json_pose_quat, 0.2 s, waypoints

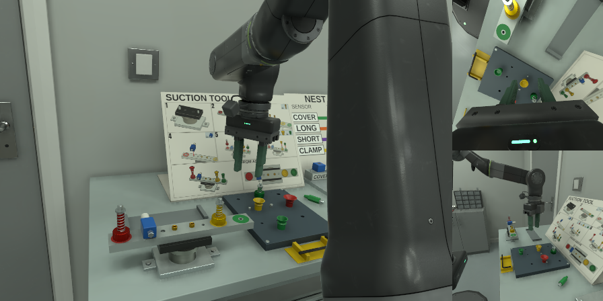R 585 -107 132, -1 0 -100, 81 59 -1, 42. Base. Camera 18 194 364, 88 -38 -29, -37 -92 7
{"arm": {"position": [0.585, -0.107, 0.132], "rotation": [0.003, -0.451, -0.892, 0.001], "gripper": 0.042}, "base": [0.000, 0.000, 0.000]}

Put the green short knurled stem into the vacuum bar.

{"arm": {"position": [0.615, -0.140, 0.116], "rotation": [0.000, -0.235, -0.972, -0.001]}}
